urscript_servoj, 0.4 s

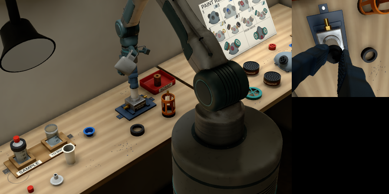R joints 10 51 94 4 44 -76, 575 -87 131, -15 8 -99, -87 46 17, 22. Torso joints 376. Base. Camera -734 884 1279, 63 -49 -60, -65 -76 -6
servoj([0.1814, 0.8983, 1.6390, 0.0716, 0.7652, -1.3205])
rq_move(192)
set_torso([0.376])
set_base([0.000, 0.000, 0.0000])

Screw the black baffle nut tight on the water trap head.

servoj([0.2204, 0.8648, 1.7227, 0.2863, 0.6196, -0.5418])
rq_move(221)
